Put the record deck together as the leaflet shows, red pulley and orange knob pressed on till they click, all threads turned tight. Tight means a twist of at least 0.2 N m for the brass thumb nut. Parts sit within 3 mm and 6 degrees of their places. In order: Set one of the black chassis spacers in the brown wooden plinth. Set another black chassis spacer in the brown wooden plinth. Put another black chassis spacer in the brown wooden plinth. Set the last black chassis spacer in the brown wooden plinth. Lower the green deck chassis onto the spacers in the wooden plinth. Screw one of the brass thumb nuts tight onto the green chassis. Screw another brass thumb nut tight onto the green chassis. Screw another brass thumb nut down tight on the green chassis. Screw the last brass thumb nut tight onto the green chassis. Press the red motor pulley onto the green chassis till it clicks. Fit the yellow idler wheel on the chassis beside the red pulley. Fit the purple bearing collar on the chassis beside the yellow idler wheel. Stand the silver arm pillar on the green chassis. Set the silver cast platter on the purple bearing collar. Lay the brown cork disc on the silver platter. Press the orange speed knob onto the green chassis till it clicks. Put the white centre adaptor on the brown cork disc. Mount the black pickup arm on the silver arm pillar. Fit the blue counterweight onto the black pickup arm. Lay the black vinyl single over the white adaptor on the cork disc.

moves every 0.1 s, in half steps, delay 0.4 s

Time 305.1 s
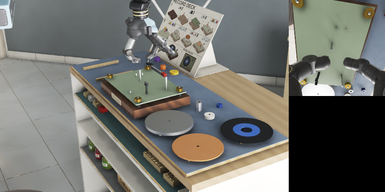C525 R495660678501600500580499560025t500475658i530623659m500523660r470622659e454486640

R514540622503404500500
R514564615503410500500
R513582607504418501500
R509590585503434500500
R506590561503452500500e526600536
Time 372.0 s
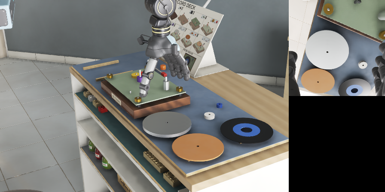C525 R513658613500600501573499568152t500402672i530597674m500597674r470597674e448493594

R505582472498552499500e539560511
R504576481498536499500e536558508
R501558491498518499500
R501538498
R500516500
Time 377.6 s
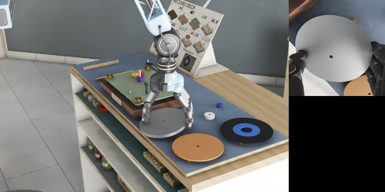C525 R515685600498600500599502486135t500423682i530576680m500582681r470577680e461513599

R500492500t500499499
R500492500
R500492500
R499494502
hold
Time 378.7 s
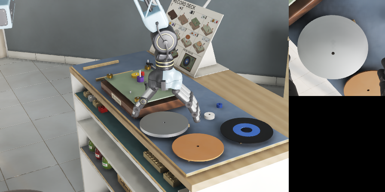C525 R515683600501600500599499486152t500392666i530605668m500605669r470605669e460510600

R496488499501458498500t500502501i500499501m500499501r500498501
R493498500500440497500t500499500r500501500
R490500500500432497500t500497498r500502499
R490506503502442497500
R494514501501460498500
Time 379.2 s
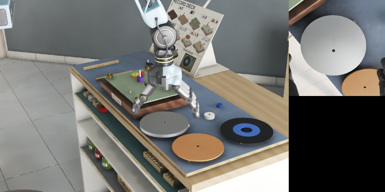C525 R514679600501600500600499494152t500395668i530604670m500603670r470603670e458506599

R497524500501478498500
R499526502500492500500
R500518500
hold
hold
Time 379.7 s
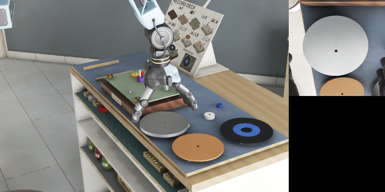C525 R513680600503600502591496542152t500395668i530604670m500604670r470603670e455508591

hold
hold
R500510500e500510493
R500520500
R500526500
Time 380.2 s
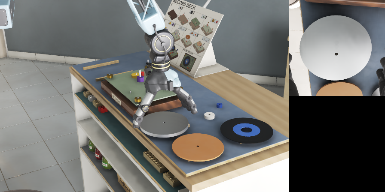C525 R513683601503600502589496545152t500395668i530604670m500604670r470603670e456511590

R502524501t500499500i500497502m500497502r500499501
R499522502t500503502r500497502
R502516501t500506504i500495503m500494503r500496503
Rt500501501i500498501m500498501r500499501
R504502501t500503502i500498502m500498501r500497502
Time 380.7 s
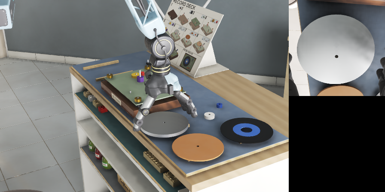C525 R513687600503600502589496545152t500395668i530604670m500604670r470603670e457514590

R506500502t500512505i500493503m500493503r500492503
R508500503t500501501i500499501m500500501r500498501
R510500507t500506504i500496502m500498501r500497502
R510500507t500518508i500491504m500493503r500492504
R507500505t500501500i500501499m500501499r500502499
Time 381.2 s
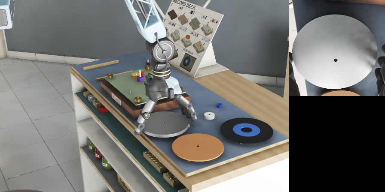C525 R513690601503600502589496545152t500398670i530600673m500599673r470599673e459517590

Rt500498499
Rt500495497m500504498
Rt500496498i500503499m500502499
Rt500499500m500501500r500501500
R497500498
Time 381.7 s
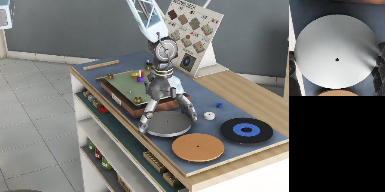C525 R515690602503600502589497545152t500403673i530594676m500596674r470594675e459517591

R494500498t500504502i500498501r500499501
Rt500507504i500495503m500496503r500495503
Rt500508504i500492504m500492504r500492504
Rt500509503i500490503m500490504r500490503
R498500499t500499499i500495502m500499500r500495502
Rm500499500r500498501
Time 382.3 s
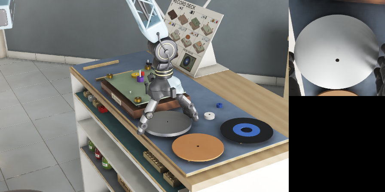C525 R515690602503600502589496545152t500399671i530598674m500599673r470599674e459517591

Rt500508504i500492503m500494503r500494503
Rt500521508i500486505m500488505r500487504
Rt500531510i500482506m500483506r500483505
hold
Rt500532510i500481505m500483506r500484504
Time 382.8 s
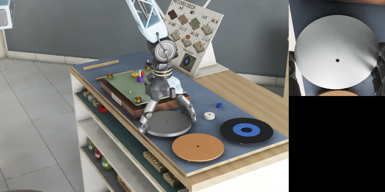C525 R515690601503600502589496545152t500403673i530591677m500596675r470591677e459517590

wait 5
R500500500
R500498500
R500496500
R500494500
R500492500
R502490501
R502490501
hold
hold
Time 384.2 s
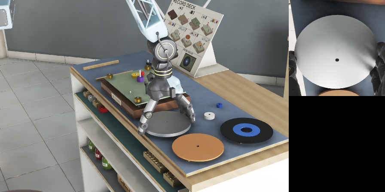C525 R514690601503600502589497545152t500405674i530589678m500594676r470587678e459517590

hold
R498492499
R498490499
R500488500
R499488502
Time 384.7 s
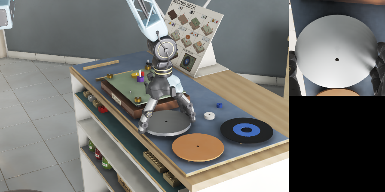C525 R515689601503600502589496545152t500405674i530589678m500593676r470587678e459516590

R499486502
R499486502
R497492500t500530508i500480503m500483506r500483503
R498500499t500519504m500489503
Rt500510502i500491500m500493502r500493500
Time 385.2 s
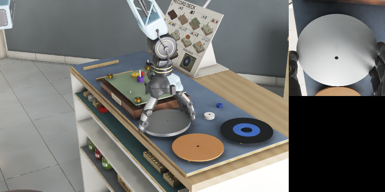C525 R515687601503600502589496545152t500406675i530588678m500592677r470585679e458515590

Rt500503500i500498500m500499500r500499499
Rt500495497i500501499m500503498r500503498
Rt500492496i500502498r500504498
Rt500490497i500508499m500506498r500509499
Rt500487494i500510498m500504497r500510498
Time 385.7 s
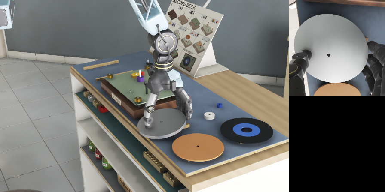C525 R514684601502600501589498545121t500431683i530571681m500575682r470569682e457512591

Rt500483493i500511498m500506497r500511498
Rt500483493i500509498m500506498r500509498
Rt500486495i500506499r500506499
hold
R500500500500500500500t500502501
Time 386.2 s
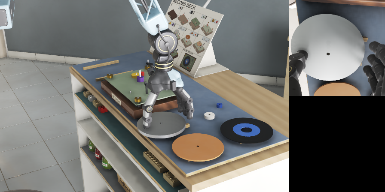C525 R515684601502600501589498545135t500422679i530577679m500580680r470577680e457512591

R500498500t500506503i500499500
R500494500t500503503i500503500m500503500r500503500
R500488500t500497501i500507499m500506499r500506499
R496478499t500493498i500509497m500509497r500509497
R492472497501500498500t500491495i500510495m500510495r500510495
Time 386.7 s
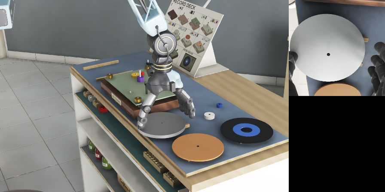C525 R514685601503600502589497545152t500405673i530586678m500586678r470586678e457513590

R485474494503500495500t500490494i500511494m500511494r500511494
R479482492503500495500t500491495i500508495m500508495r500508495
R481496492503500495500
R487508494
R492520497501500498500
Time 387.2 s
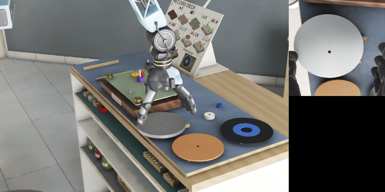C525 R514681601503600502589496545152t500403673i530595675m500595675r470595675e455509590

R498522499
R499518502
R502510501
R500504500
hold
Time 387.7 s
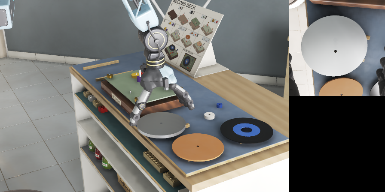C525 R510680599507600504589492545152t500394668i530603670m500603670r470603670e453507587

hold
R500500500
R500510500
R500520500
R500528500
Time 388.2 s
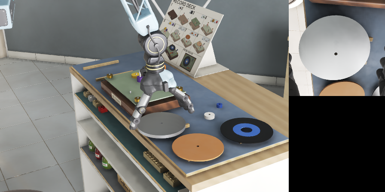C525 R510683599507600504589492545152t500394668i530603670m500603670r470603670e454509587

R501530498
R501526498
R500520500t500506503i500499501m500498501r500498501
R502512504i500496503m500495503r500495503
R507506505
R511502505t500504502i500499500m500499500r500500499
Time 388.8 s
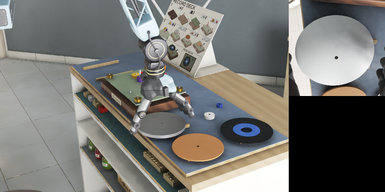C525 R510688599507600504589492545152t500394668i530603670m500603670r470603670e456513587

R511500505t500505502i500500499m500501499r500501499
R510500507t500505503
R510500507
R508500506
R507500505
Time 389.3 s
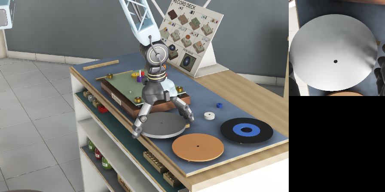C525 R511691600507600504589492545152t500398670i530600672m500599673r470599672e458516588

hold
hold
hold
hold
R500502500
